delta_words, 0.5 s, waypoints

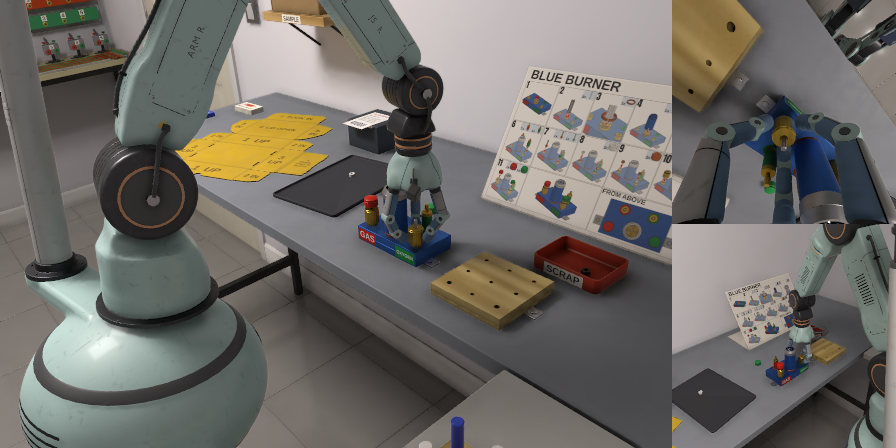R 95 488 878, 0 100 0, -79 0 61, 30, tips 0 -23 147, 20 12 146, -20 12 147. Base. Camera 1404, -4 46 88, 100 9 0

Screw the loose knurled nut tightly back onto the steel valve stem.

R close 24t500524490i473485486m528484485
